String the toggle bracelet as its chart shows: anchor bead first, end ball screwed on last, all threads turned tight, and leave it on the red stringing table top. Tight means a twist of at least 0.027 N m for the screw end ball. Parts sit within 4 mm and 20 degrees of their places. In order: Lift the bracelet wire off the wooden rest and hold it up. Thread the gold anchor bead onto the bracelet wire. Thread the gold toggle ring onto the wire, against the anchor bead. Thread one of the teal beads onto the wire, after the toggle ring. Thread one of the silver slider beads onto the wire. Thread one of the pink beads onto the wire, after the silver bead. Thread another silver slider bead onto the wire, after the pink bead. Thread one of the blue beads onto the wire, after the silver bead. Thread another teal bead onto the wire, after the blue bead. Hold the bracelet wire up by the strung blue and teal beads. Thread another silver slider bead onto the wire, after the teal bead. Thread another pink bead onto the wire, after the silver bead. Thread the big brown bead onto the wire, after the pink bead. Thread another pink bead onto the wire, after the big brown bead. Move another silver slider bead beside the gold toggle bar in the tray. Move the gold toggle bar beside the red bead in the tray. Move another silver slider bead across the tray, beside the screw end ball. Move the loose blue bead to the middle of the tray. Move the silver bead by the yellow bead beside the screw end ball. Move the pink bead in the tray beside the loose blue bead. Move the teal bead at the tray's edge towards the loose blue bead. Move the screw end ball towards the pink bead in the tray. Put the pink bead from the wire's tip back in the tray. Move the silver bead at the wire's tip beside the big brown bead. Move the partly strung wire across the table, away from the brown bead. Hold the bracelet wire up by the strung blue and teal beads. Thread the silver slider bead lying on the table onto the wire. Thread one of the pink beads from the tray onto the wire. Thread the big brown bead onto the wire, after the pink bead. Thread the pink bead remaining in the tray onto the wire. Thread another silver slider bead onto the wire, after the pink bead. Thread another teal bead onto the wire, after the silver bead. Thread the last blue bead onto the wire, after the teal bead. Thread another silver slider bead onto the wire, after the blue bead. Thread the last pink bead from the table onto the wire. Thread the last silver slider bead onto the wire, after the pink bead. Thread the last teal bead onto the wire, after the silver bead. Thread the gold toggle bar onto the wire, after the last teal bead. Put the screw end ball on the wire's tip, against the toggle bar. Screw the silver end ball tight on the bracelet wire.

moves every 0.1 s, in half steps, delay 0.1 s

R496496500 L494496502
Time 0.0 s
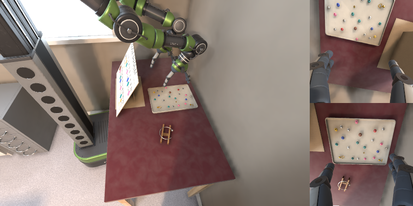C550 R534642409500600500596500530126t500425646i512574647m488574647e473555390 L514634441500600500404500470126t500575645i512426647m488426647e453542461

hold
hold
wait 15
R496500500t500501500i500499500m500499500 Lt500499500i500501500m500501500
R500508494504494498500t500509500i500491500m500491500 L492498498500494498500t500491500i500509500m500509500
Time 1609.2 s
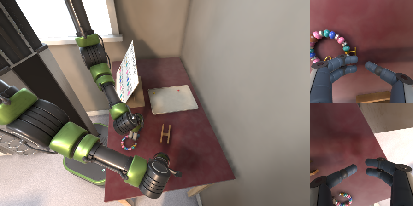C550 R507670291500600501468501405017t500483630i512517631m488516631e425584301 L480681346502600505538495592015t500517629i512484630m488484630e431593396

Li500500501
hold
hold
hold
hold
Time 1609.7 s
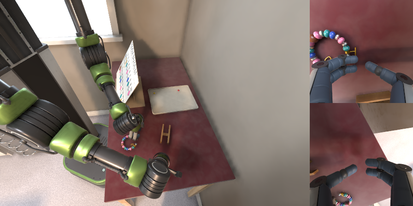C550 R507670291500600501468501405017t500483630i512517631m488516631e425584301 L480681346502600505538495592015t500517629i512485631m488484630e431593396

hold
hold
hold
hold
hold
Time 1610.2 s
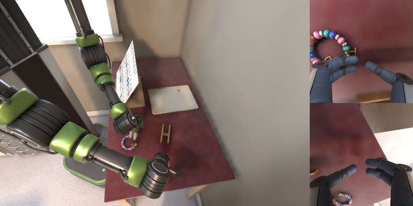C550 R507670291500600501468501405017t500483630i512517631m488516631e425584301 L480681346502600505538495592015t500517629i512485631m488484630e431593396

hold
hold
hold
hold
hold
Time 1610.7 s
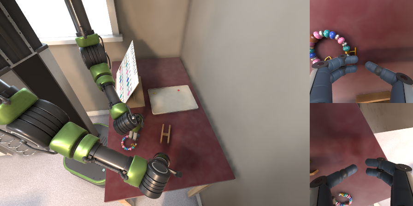C550 R507670291500600501468501405017t500483630i512517631m488516631e425584301 L480681346502600505538495592015t500517629i512485631m488484630e431593396

hold
hold
hold
hold
Li500499500
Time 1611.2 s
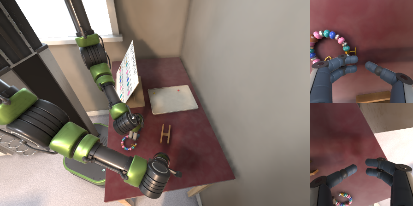C550 R507670291500600501468501405017t500483630i512517631m488516631e425584301 L480681346502600505538495592015t500517629i512485631m488484630e431593396

hold
hold
Li500499501
hold
hold
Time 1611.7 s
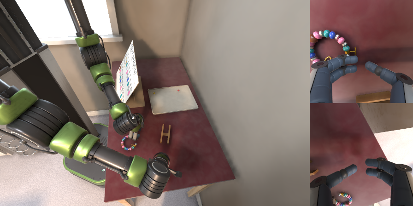C550 R507670291500600501468501405017t500483630i512517631m488516631e425584301 L480681346502600505538495592015t500517629i512484630m488484630e431593396

hold
hold
hold
hold
hold
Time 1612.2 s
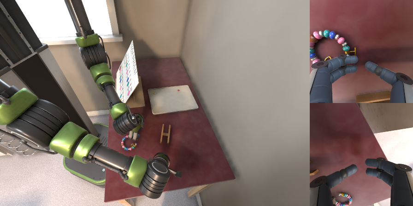C550 R507670291500600501468501405017t500483630i512517631m488516631e425584301 L480681346502600505538495592015t500517629i512484630m488484630e431593396

hold
hold
hold
hold
hold
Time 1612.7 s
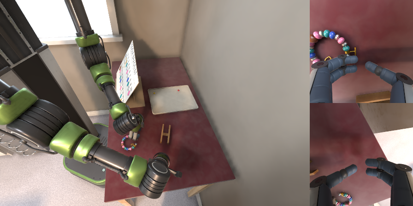C550 R507670291500600501468501405017t500483630i512517631m488516631e425584301 L480681346502600505538495592015t500517629i512484630m488484630e431593396

hold
Li500500501
hold
L498496501
L498490501
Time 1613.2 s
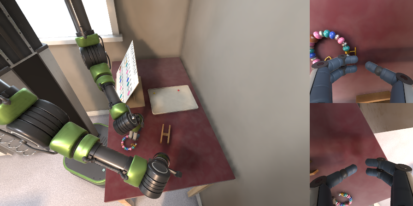C550 R507670291500600501468501405017t500483630i512517631m488516631e425584301 L480681346502600505538495592015t500517629i512485631m488484630e431593396

L497486497
L496486488500502500500
L493490482i500500499
L492494481
L493502485
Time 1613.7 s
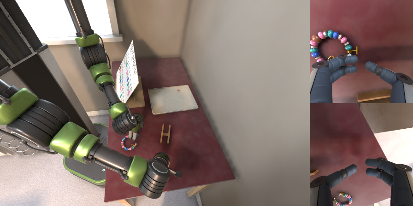C550 R507670291500600501468501405017t500483630i512517631m488516631e425584301 L480679345502600505538495592015t500517629i512484631m488484630e431593395

L495508491
L497512497
hold
L500504503
L501504507
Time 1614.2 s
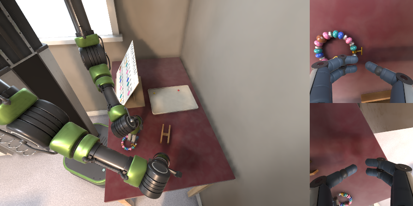C550 R507670291500600501468501405017t500483630i512517631m488516631e425584301 L479680342502600505539495592015t500517629i512485630m488484630e431593393

L503504510
L505502516i500499502
L506502521
L509502524i500498503
L508502527
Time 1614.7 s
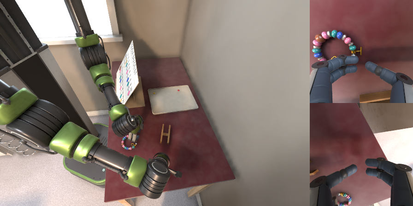C550 R507670291500600501468501405017t500483630i512517631m488516631e425584300 L480680344502600505539495592015t500517629i512485629m488484630e431593394

L507504525
L506504523
L506504521
L505502516
hold
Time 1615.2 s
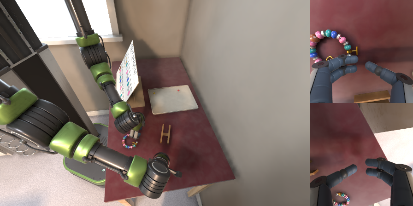C550 R507670291500600501468501405017t500483630i512517631m488516631e425584300 L481680347502600504539495592015t500517629i512485631m488484630e431594397

hold
hold
Li500499501
hold
hold
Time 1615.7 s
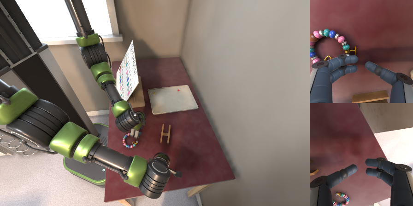C550 R507670291500600501468501405017t500483630i512517631m488516631e425584300 L482681348502600504539495592015t500517629i512484631m488484630e430594398

hold
hold
hold
Li500499500
Li500500499
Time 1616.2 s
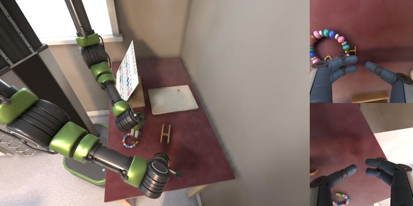C550 R507670291500600501468501405017t500483630i512517631m488516631e425584300 L482680348502600504539495592015t500517629i512484631m488484630e430594398

Li500501500
hold
hold
hold
hold
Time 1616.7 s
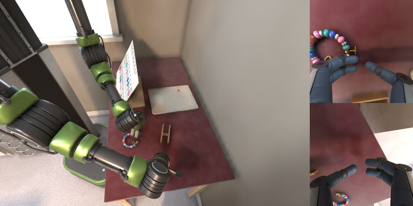C550 R507670291500600501468501405017t500483630i512517631m488516631e425584300 L482681349502600505539495592015t500517629i512485631m488484630e430594398

hold
hold
L498494501i500499500
L497488500
L495486494
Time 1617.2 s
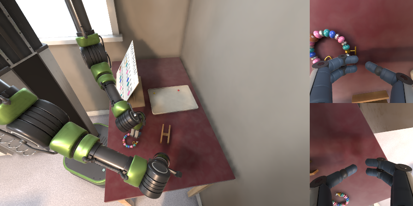C550 R507670291500600501468501405017t500483630i512517631m488516631e425584301 L482681349502600505539495592015t500517629i512485631m488484630e430594398

L493486485500502500500
L491492482
L491498482
L491506489
L495510494
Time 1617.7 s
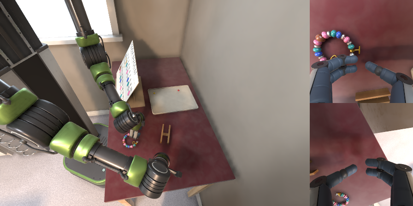C550 R507670291500600501468501405017t500483630i512517631m488516631e425584301 L481679346502600505540495592015t500517629i512484631m488484630e430594397

L497510500
hold
L501504504
L502504509i500500501
L504504515
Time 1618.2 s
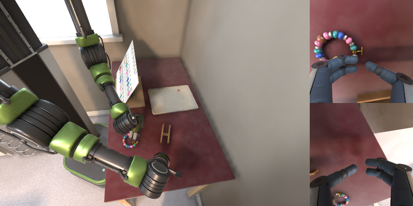C550 R507670291500600501468501405017t500483630i512517631m488516631e425584301 L480680345502600505540495592015t500517629i512485630m488484630e431593395

L505504519
L508502522
L509502524i500498502
L509502524
L507502525i500498502
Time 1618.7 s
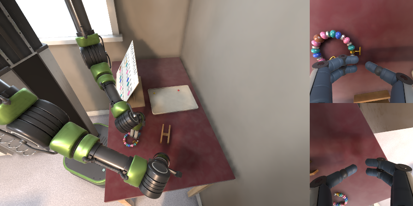C550 R507670291500600501468501405017t500483630i512517631m488516631e425584300 L481680348502600505540495592014t500517629i512486630m488484630e430594397

L508502522i500498502
L505502519
hold
hold
L499502506
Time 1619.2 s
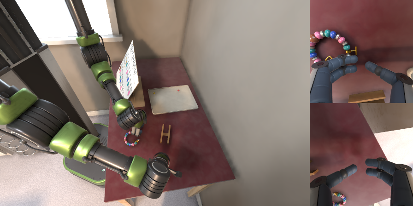C550 R507670291500600501468501405017t500483630i512517631m488516631e425584300 L483680351502600504540495592015t500517629i512484631m488484630e430595400

hold
hold
hold
hold
hold
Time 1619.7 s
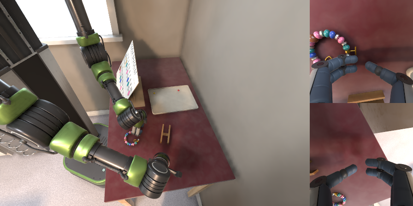C550 R507670291500600501468501405017t500483630i512517631m488516631e425584301 L483681352502600504540495592015t500517629i512484631m488484630e430595400

hold
hold
hold
hold
Li500499500
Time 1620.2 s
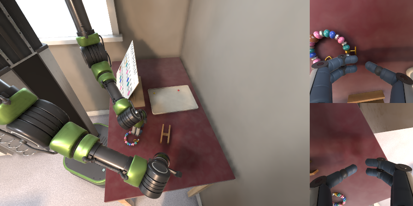C550 R507670291500600501468501405017t500483630i512517631m488516631e425584301 L483681352502600504540495592015t500517629i512484631m488484630e430595400

Li500500499
Li500501500
Li500500501
Li500500501
hold
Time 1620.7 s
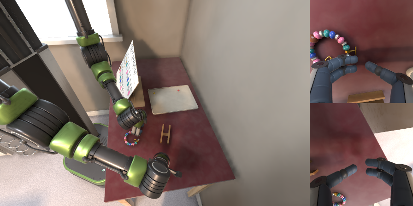C550 R507670291500600501468501405017t500483630i512517631m488516631e425584300 L483681352502600505540495592015t500517629i512485630m488484630e430595400

hold
hold
hold
hold
hold
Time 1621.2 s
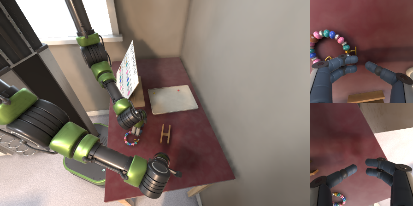C550 R507670291500600501468501405017t500483630i512517631m488516631e425584301 L483681352502600505540495592015t500517629i512485631m488484630e430595400

hold
hold
hold
hold
hold
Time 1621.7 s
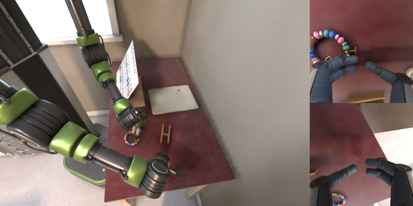C550 R507670291500600501468501405017t500483630i512517631m488516631e425584301 L483681352502600505540495592015t500517629i512485631m488484630e430595400

hold
hold
hold
hold
hold
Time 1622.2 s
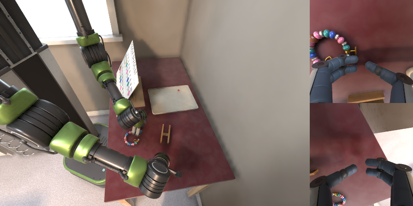C550 R507670291500600501468501405017t500483630i512517631m488516631e425584301 L483681352502600505540495592015t500517629i512485631m488484630e430595400

hold
Li500499500
hold
hold
hold
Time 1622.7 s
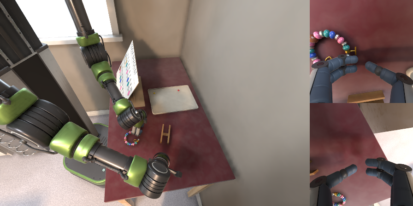C550 R507670291500600501468501405017t500483630i512517631m488516631e425584301 L483681352502600505540495592015t500517629i512485630m488484630e430595400

Li500499501
hold
hold
hold
hold
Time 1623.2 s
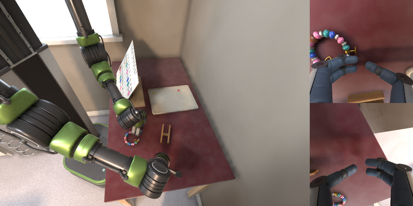C550 R507670291500600501468501405017t500483630i512517631m488516631e425584301 L483681352502600505540495592015t500517629i512484630m488484630e430595400

hold
hold
hold
hold
hold
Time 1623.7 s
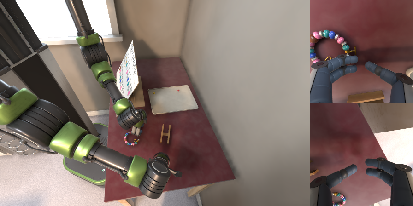C550 R507670291500600501468501405017t500483630i512517631m488516631e425584301 L483681352502600505540495592015t500517629i512484630m488484630e430595400

hold
hold
hold
Li500500502
hold
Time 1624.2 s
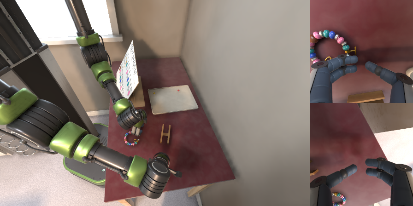C550 R507670291500600501468501405017t500483630i512517631m488516631e425584301 L483681352502600505540495592015t500517629i512484630m488484630e430595400

hold
hold
hold
hold
Li500498500
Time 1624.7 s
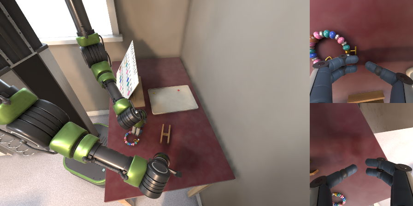C550 R507670291500600501468501405017t500483630i512517631m488516631e425584301 L483681352502600505540495592015t500517629i512485631m488484630e430595400

hold
hold
L498496501
L499490498
L496486495
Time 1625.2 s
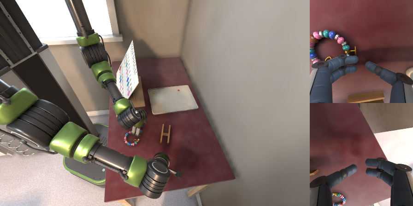C550 R507670291500600501468501405017t500483630i512517631m488516631e425584301 L483681352502600505540495592015t500517629i512485631m488484630e430595400

L493486488499498498500
L492490483i500501500
L491494482
L492502486500498500500
L494508492
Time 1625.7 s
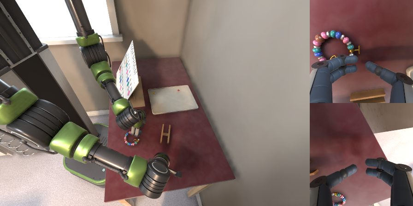C550 R507670291500600501468501405017t500483630i512517631m488516631e425584301 L482679350502600504539495592015t500517629i512484631m488484630e430595399

L497512497
hold
L500506503
L501504507
L503504513i500499501
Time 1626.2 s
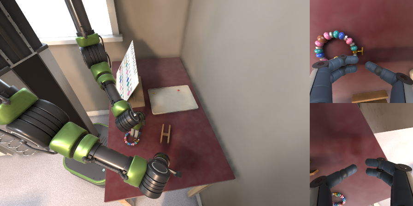C550 R507670291500600501468501405017t500483630i512517631m488516631e425584301 L482680348502600505538495592015t500517629i512486630m488484630e430594398

L507504518i500498501
L508504522i500498502
L509502524i500497502
L507502525i500497503
L507502525
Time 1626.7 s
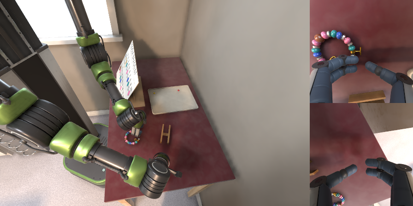C550 R507670291500600501468501405017t500483630i512517631m488516631e425584300 L483680351502600504538495592015t500517629i512485629m488484630e430595399

L506504523
L506504521
hold
hold
L499502506
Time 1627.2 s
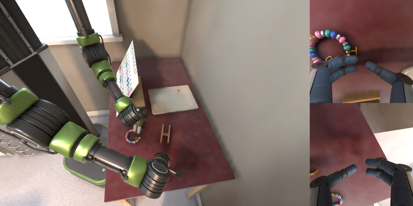C550 R507670291500600501468501405017t500483630i512517631m488516631e425584300 L484681355502600504538495592015t500517629i512484631m488484630e429595402

hold
L498502504
hold
hold
hold
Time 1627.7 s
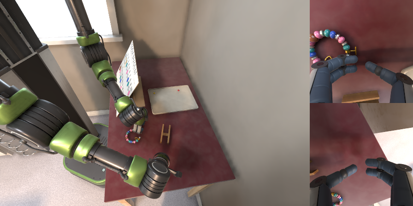C550 R507670291500600501468501405017t500483630i512517631m488516631e425584300 L485681355502600504538495592015t500517629i512484631m488484630e429595402

hold
Li500500501
hold
hold
hold
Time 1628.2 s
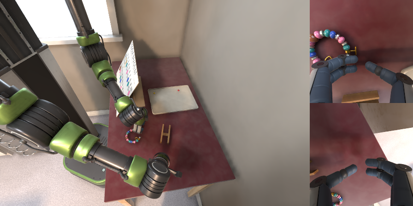C550 R507670291500600501468501405017t500483630i512517631m488516631e425584300 L485681355502600504538495592015t500517629i512484631m488484630e429595402

hold
hold
hold
hold
hold
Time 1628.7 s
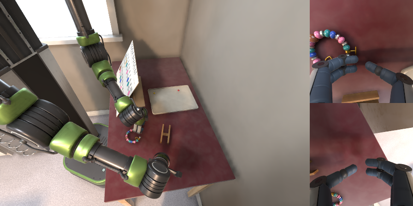C550 R507670291500600501468501405017t500483630i512517631m488516631e425584301 L485681355502600504538495592015t500517629i512485631m488484630e429595402

L498494501
L499488498
L495486494
L492486486500498500500i500500499
L490492485
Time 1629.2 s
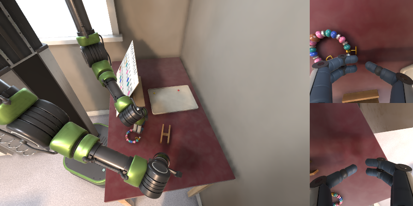C550 R507670291500600501468501405017t500483630i512517631m488516631e425584301 L485680355502600504538495592015t500517629i512484632m488484630e429595402

L490498485
L494506489
L496510495
L499510498
L498508501
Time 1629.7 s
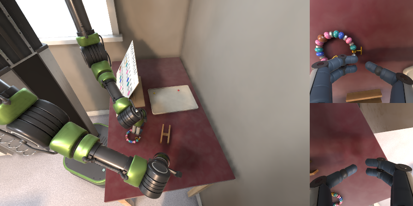C550 R507670291500600501468501405017t500483630i512517631m488516631e425584301 L483679352502600504537495593015t500517629i512484631m488484630e430595400

L498504504
L502504509
L504504515
L505504519i500499502
L506502523502500499500
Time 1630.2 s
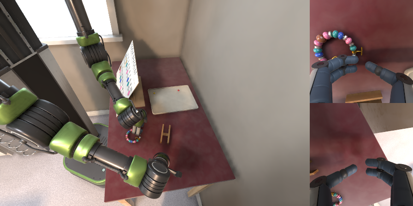C550 R507670291500600501468501405017t500483630i512517631m488516631e425584300 L483680353502600504537495593015t500517629i512485629m488484630e430595400

L507502525i500498503
L507502525
L507502525i500498502
L505504522i500498502
L505504519
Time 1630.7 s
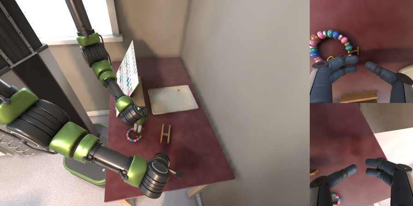C550 R507670291500600501468501405017t500483630i512517631m488516631e425584300 L485680356502600505537495593015t500517629i512485631m488484630e429595403

hold
hold
L499502506
Li500499501
hold
